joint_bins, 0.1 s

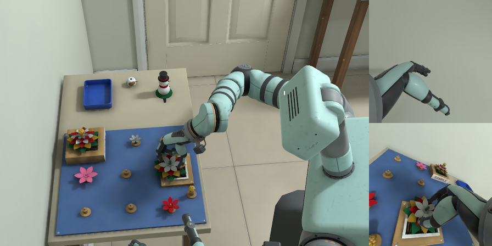R joints 79 50 -45 127 88 -123 134, 532 -74 850, 4 24 -97, 99 -15 1, 29, tips 12 10 104, 12 68 105, 5 37 62. L joints 40 74 60 136 -147 96 -91, 410 364 1248, 77 -62 14, -59 -79 -18, 81, tips 13 10 103, 18 -89 104, 3 -90 105. Torso joints 98. Camera 280 731 1917, 17 -66 -73, -96 -26 1

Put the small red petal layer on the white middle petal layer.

130 129 128 128 131 127 130 84 128 130 128 128 125 128 128 128 128 128 128 128 128 128 128 128 255 128 128 128 128 128 128 128 128 128 128
